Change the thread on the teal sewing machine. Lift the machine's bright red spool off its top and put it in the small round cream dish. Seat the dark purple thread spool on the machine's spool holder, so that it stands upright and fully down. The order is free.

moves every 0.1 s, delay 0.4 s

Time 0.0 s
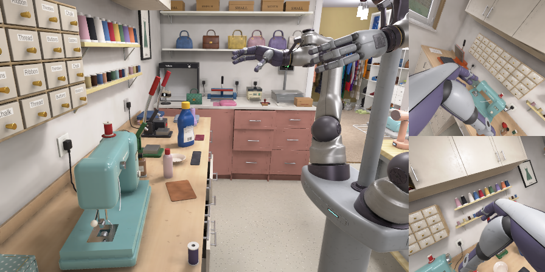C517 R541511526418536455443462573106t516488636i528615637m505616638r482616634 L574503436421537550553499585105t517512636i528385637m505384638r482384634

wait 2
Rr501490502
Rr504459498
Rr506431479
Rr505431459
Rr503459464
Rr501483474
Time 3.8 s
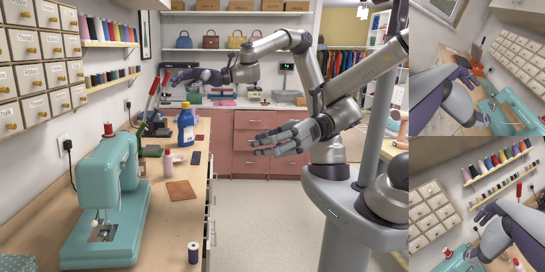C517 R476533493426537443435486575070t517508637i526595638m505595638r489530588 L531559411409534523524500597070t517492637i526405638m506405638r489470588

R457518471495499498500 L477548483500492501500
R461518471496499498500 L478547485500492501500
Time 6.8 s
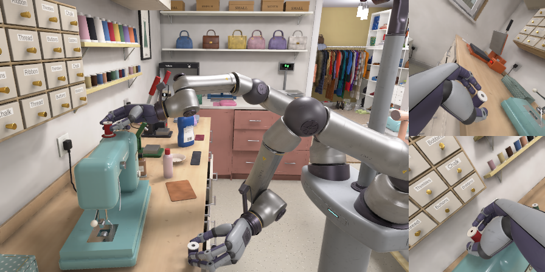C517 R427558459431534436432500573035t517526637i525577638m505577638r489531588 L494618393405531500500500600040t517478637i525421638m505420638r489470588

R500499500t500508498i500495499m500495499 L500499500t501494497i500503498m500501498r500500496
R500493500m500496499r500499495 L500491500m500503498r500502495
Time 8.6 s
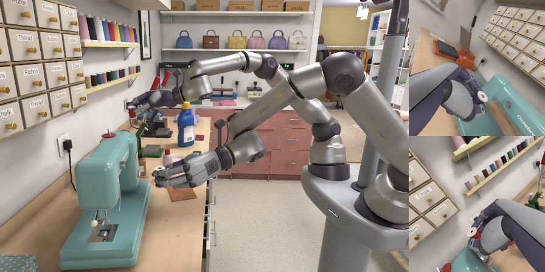C517 R441554495426540446441501581021t517534637i524571638m505570638r489528573 L469571417409531528529500596024t516471637i524430638m505430638r489472573

R515529539502506497500 L471471525500509500500
R515530539502506497500 L469475527501509502500
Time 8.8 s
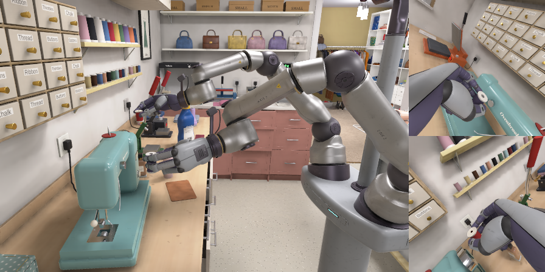C517 R444560504425542449444501583021t517534637i524571638m505570638r489528573 L463564423411531534536500593024t516471637i524430638m506430638r489471572

R515530540502506497500 L468478528502510504500
R515530541502506497500 L466486528503509505500
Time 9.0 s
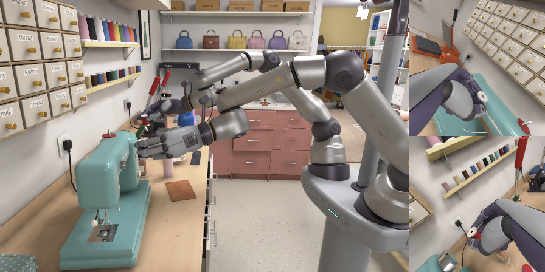C517 R448567514424545453448502586021t517534637i524571638m505570638r489528573 L457556429414531541543500590024t516471637i524430638m506430638r489471572

R516531540502506497500 L465494530504508505500
R515530539502506497500 L467501530503505503500
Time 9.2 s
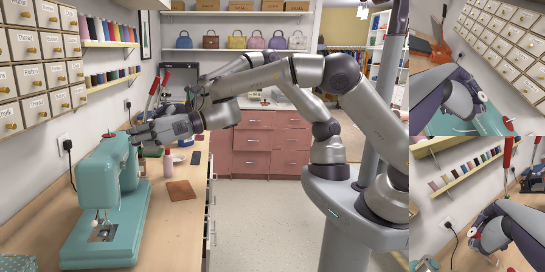C517 R451574522423547457452502588020t517534637i524571638m506570638r489528573 L450550435417530546549500587024t516471637i524430638m505430638r489471572

R515530539502506497500 L469503527502503502500
R513534536502505497500 L477505519
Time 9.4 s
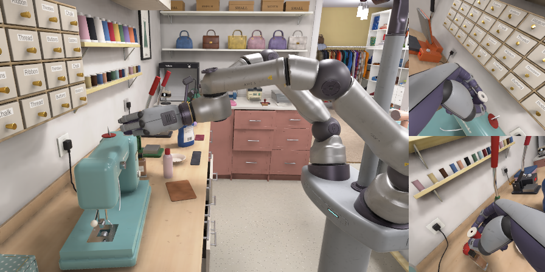C517 R455580531422549461456502590020t517534637i524571638m505570638r489528573 L444544441419527553555501583024t516471637i524430638m505430638r489471572

R512538531502505497500 L485507512
R508540522 L493506506
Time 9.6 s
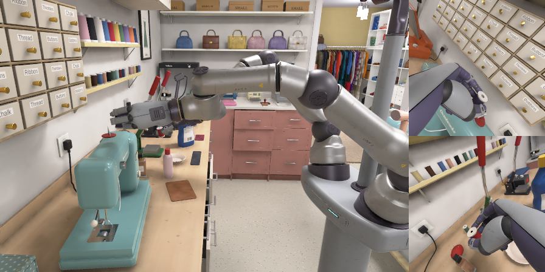C517 R459587540422551465460501592020t517534637i524571638m506570638r489528573 L436543449422522558559501580024t516471637i524430638m506430638r489471572

R504538512501502500500
R502530505
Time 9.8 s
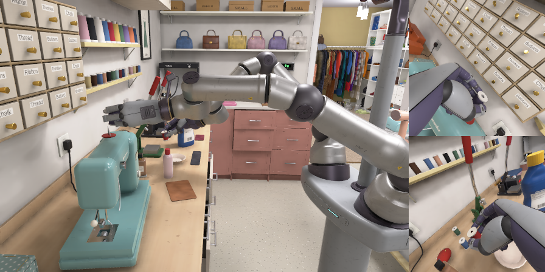C517 R461592547422553468463501593020t517534637i524571638m506570638r489528573 L432543453422521559560501580024t516471637i524430638m505430638r489471572

R501521501
R500510500
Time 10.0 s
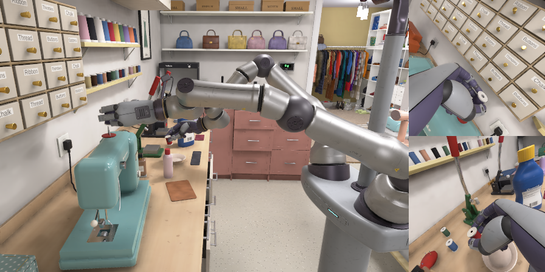C517 R464603555422556472467501594020t517534637i524571638m505570638r489528573 L428544456422521559561501580024t516471637i524430638m506430638r489471572

hold
hold
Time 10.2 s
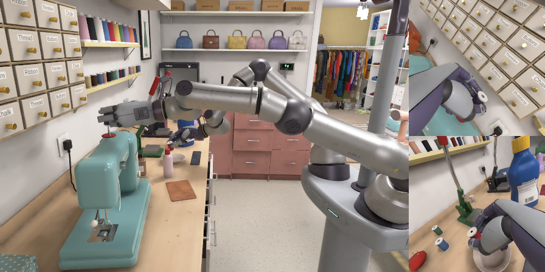C517 R465611557422556473467500595020t517534637i524571638m506570638r489528573 L428544456422521559561501580024t516471637i524430638m506430638r489471572

R500503500 L499500500499500498500
R501508499 L498499499497500497500
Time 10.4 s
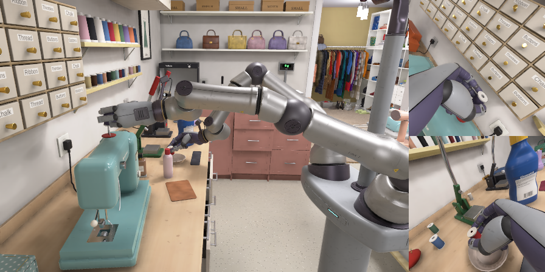C517 R465615557421556473468500595020t517534637i524571638m506570638r489528573 L428544456422521559561501580024t516471637i524430638m505430638r489471572

R501510499 L499499498
R501508499 L500499498
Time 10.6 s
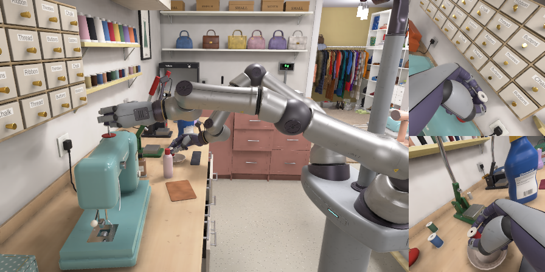C517 R465615557421556473468500595020t517534637i524571638m506570638r489528573 L428545456422521559561501580024t516471637i524430638m506430638r489471572

R502507499 L500502499499500499500
R501507499 L499506500499500498500
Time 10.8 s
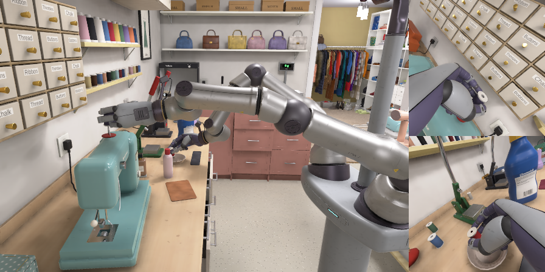C517 R465616557421556473468500595020t517534637i524571638m505570638r489528573 L427545456422523559560500580024t516471637i524430638m506430638r489471572

R501506500 L499507501498500497500
R501505500 L499508501498500497500
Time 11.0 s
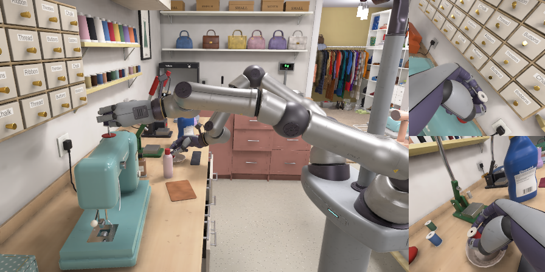C517 R466618557421556473468500595020t517534637i524571638m505570638r489528573 L427544456423524558561501580024t516471637i524430638m506430638r489471572

L499510501498500498500
L499512500499500498500
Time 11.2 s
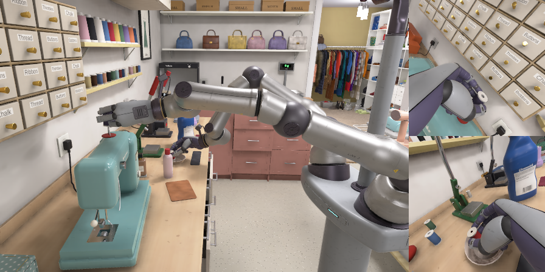C517 R466619557421556473468500595020t517534637i524571638m506570638r489528573 L427545456423526558561501580024t516471637i524430638m506430638r489471572

R500501499 L500510500
L500509499
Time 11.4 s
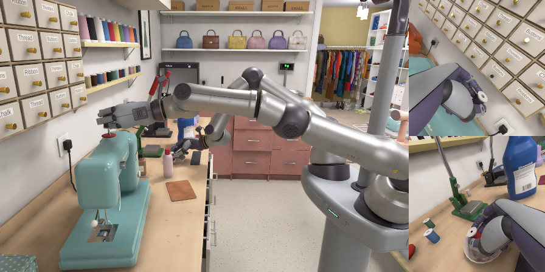C517 R466621557421556473468500595020t517534637i524571638m505570638r489528573 L427547456423528558561501580024t516471637i524430638m505430638r489471572

hold
L500502500
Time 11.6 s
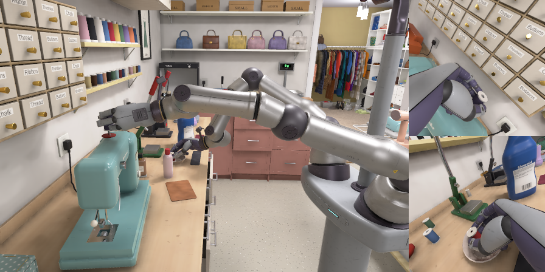C517 R466621557421556473468500595020t517534637i524571638m505570638r489528573 L427549456424530557561501580024t516471637i524430638m506430638r489471572

hold
hold
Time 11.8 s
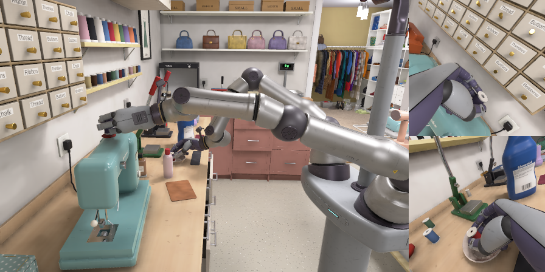C517 R466621557421556473468500595020t517534637i524571638m505570638r489528573 L427552456424531557561501580024t516471637i524430638m505430638r489471572

R500501500500501499500t500503499i500498499m500498499 L500501500499499500500t500496499i500502499m500501499
R500501500500502499500t501500500i500501500m500499500 L500501500499498500500t500501500i500501500m500501500
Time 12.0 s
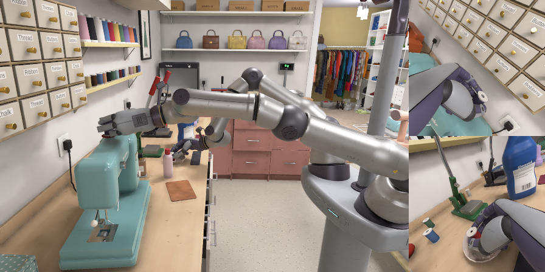C517 R466621557421556473468500595020t517534637i524571638m506570638r489528573 L427552456424531558561501580024t516471637i524430638m505430638r489471572

R500501499500502500500t500499500m500501500 L500501501500498500500i500499500m500499500
R500501499500502500500t500498500i500502500m500502500 L500501501500498500500t500502500i500498500m500498500
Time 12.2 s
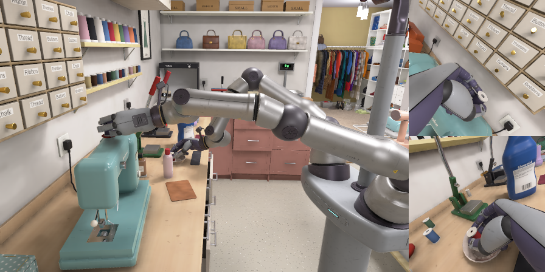C517 R466621557421556473468500595020t517534637i524571638m506570638r489528573 L427552456424531558561501580024t517471637i524430638m506430638r489471572

R500501500500503500500t499498500i500502500m500503500 L500500501500497500500t500502500i500497500m500497500
R500500500t499497500i500503500m500503500 Lt500503500i500497500m500497500
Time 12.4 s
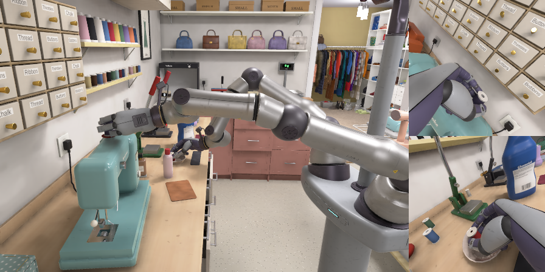C517 R466621557421556474469500595021t517533637i524571638m505570638r489528573 L427552456424531557560501580025t517471637i524430638m506429638r489471572

R503497501t499492500i501508500m500508500r500500505 L503497498500499500500t500507500i501490500m500491500r500500506
R506492502t499487500i501512500m500513500r500499509 L507495494500499500500t500512500i501486500m500487500r500499509
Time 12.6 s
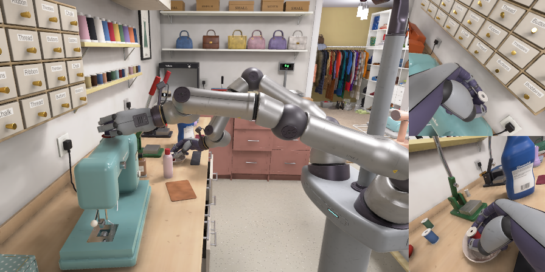C517 R466621557421556475470500595023t518532637i524572638m506571638r489528573 L427553456423531556559501581027t517472637i524429638m505429638r489471572

R512483504t500485500i501514500m500515500r500502513 L513491491t500512500i501486500m500486500r500499512
R518476506t500489500r500503510 L518489487t500508500r500498509
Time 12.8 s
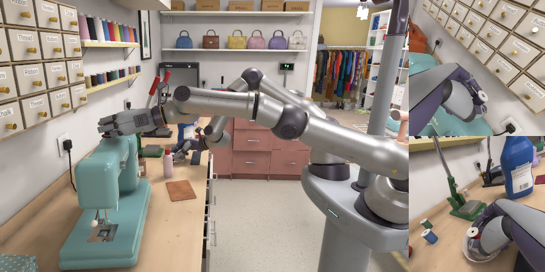C517 R466621557421556477472500596025t518531637i524573638m505572638r489528573 L427553456422531554557501582029t517473637i524428638m505428638r489471572

R525468509 L525482481r500499506
R529463510r500501503 L530479477t500501500r500499503
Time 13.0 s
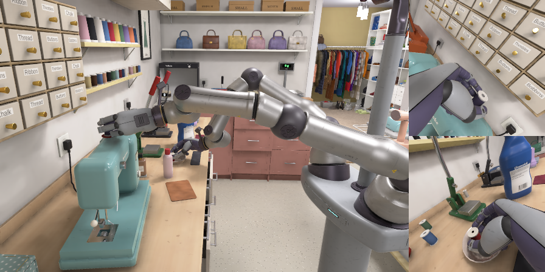C517 R467620557420556477472500596035t517527637i525578638m506577638r489528575 L428552455421531553556501583039t517477637i525422638m506422638r489472575

R531462511 L530477477r500500502
R527468510 L525481481
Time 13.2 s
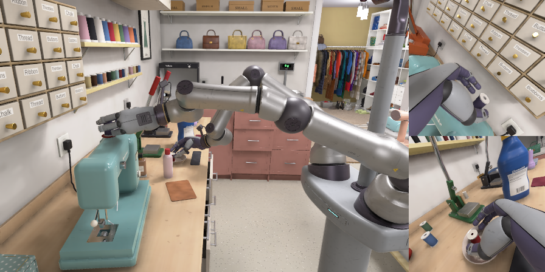C517 R470616558420556477472500596053t517517637i526587638m506587638r489529584 L431550453421531553556501583056t517485637i526413638m506413638r489471583

R521476508 L520485486r500500501
R513485504 L512490491
